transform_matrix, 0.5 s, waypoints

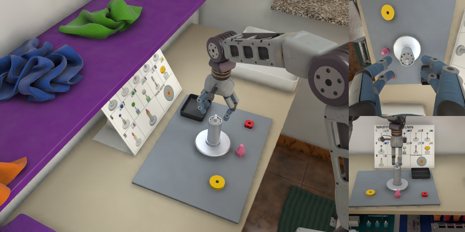R 690 -403 1036, 0 1 -100, 97 -24 0, 62, tips 19 -39 147, 18 39 147, -18 39 147, -18 -39 147. Base. Camera 669 422 1821, 14 -69 -71, -98 -19 -1
matrix: 0.241 0.971 -0.003 0.690 0.970 -0.241 0.008 -0.403 0.007 -0.005 -1.000 1.036; gripper: 0.062; thumb: 0.019 -0.039 0.147; index: 0.018 0.039 0.147; middle: -0.018 0.039 0.147; ring: -0.018 -0.039 0.147
base: 0.000 0.000 0.000

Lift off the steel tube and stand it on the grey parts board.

matrix: 0.241 0.971 -0.002 0.690 0.971 -0.241 0.005 -0.406 0.004 -0.003 -1.000 1.006; gripper: 0.053; thumb: 0.019 -0.034 0.147; index: 0.018 0.034 0.147; middle: -0.018 0.034 0.147; ring: -0.018 -0.034 0.147
